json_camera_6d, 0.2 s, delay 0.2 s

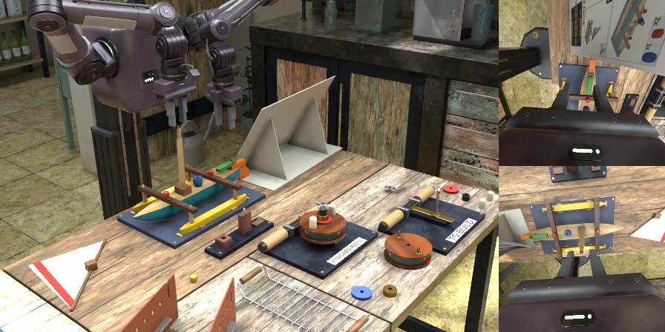R -197 -127 1684, 3 91 41, -66 33 -68, 29. L -74 -133 1886, 3 91 41, 75 25 -61, 43. Base. Camera 1677, -3 -91 -42
{"right": {"position": [-0.197, -0.127, 1.684], "rotation": [0.751, 0.254, -0.609, -0.660, 0.328, -0.676], "gripper": 0.029}, "left": {"position": [-0.074, -0.133, 1.886], "rotation": [0.663, -0.329, 0.673, 0.748, 0.254, -0.613], "gripper": 0.043}, "base": [0.000, 0.000, 0.000]}

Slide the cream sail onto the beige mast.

{"right": {"position": [-0.171, -0.113, 1.650], "rotation": [0.681, 0.289, -0.673, -0.732, 0.302, -0.611], "gripper": 0.038}, "left": {"position": [-0.074, -0.132, 1.886], "rotation": [0.663, -0.329, 0.672, 0.748, 0.254, -0.613], "gripper": 0.043}, "base": [0.000, 0.000, 0.000]}
